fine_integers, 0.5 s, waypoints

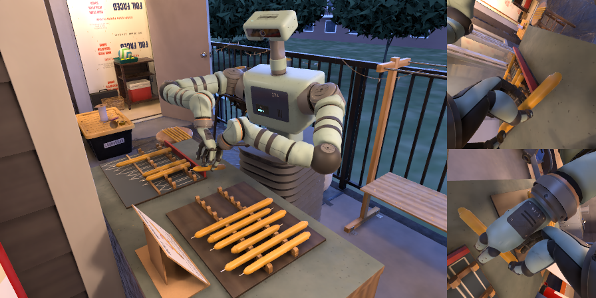R 492 -6 975, 33 -30 -90, 10 96 -28, 27, tips 12 20 104, 18 59 106, 4 60 105. L 452 -13 930, 34 -7 -94, 2 100 -6, 15, tips 12 -25 104, 17 -52 105, 4 -53 105. Base. Camera 1080 711 1468, -63 -64 -44, -70 71 -4
49217,-618,97548,672,27598,-4190,2720,1220,1961,10430,1777,5907,10575,359,5976,10533,45211,-1286,93028,72,27908,-934,1488,1234,-2527,10388,1722,-5241,10503,364,-5308,10526,0,0,0

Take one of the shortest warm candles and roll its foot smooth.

49983,-1341,94646,1121,27527,-5635,2864,1233,1935,10433,1774,5924,10578,362,5982,10530,45181,-1477,92901,107,27903,-993,1,1433,-4370,9733,1682,-3960,10025,382,-4664,10295,-1,-9,2
